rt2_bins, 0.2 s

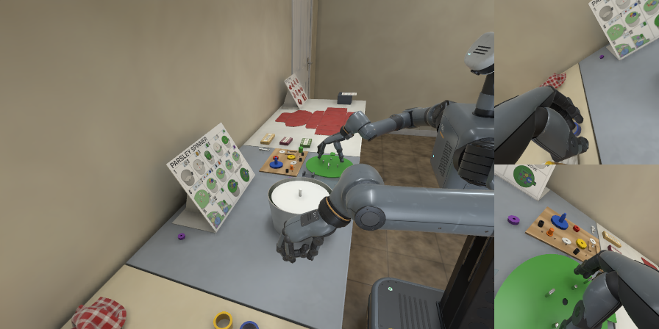R 501 -248 57, 0 0 -100, 96 -28 0, 95, tips 17 -10 123, 28 99 126, 6 104 124, -18 103 121. L 475 519 189, 0 -1 -100, -97 -25 1, 23, tips 16 -27 124, 25 -67 125, 6 -67 125, -13 -40 66. Base. Camera 385 961 662, 37 -80 -47, -92 -38 -7

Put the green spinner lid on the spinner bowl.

0 128 128 117 128 128 128 3 128 128 128 128 128 128 128 128 128 128 128 128 128 128 128 128 128 128 193 128 128 128 128 128 128 128 128 128 128 128 128 128 128 128
